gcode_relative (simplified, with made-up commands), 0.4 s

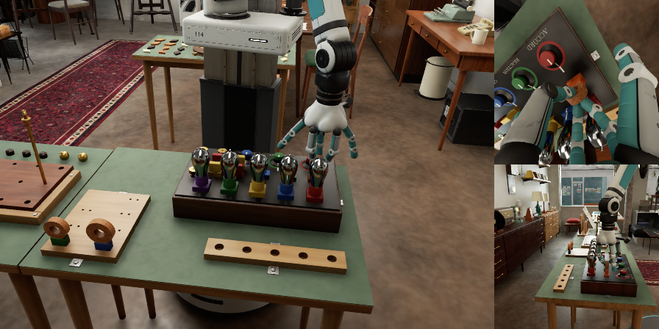R 411 370 148, 0 -2 -100, 99 17 -1, 15, tips 0 -17 146, 89 -28 145, 7 13 146, -7 13 146, -98 -32 141. Base. Camera 1265 424 633, -82 -23 -53, -29 96 3

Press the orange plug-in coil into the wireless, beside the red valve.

G91 G1 X13.0 Y-16.7 Z46.8 A0.0 B0.0 C0.0 S29.3
M100 (thumb) 0.0 -10.3 1.0
M100 (index) 13.1 -4.1 -7.0
M100 (middle) 7.4 8.4 1.2
M100 (ring) -8.3 8.3 1.2
M100 (little) -7.4 -2.9 -6.4
